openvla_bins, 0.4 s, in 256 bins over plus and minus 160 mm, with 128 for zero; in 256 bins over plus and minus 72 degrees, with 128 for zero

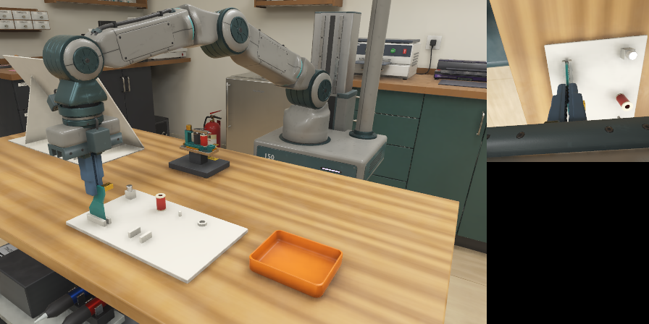R -269 45 635, -1 93 36, 54 -30 79, 3. Base. Camera 353, 1 -93 -36

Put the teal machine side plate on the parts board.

128 129 129 128 128 128 0 128 128 128
